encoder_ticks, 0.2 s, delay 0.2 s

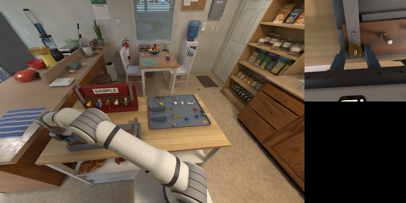R joints -63 59 57 0 64 64, 388 633 86, 0 0 -100, -3 -100 0, 41. Torso joints 554. Base. Camera 6 140 731, 73 -9 -68, -12 -99 0
1336,2722,2692,2050,2778,2778,41,554,0,0,2048

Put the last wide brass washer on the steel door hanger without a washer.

1347,2654,2754,2051,2784,2767,41,554,0,0,2048
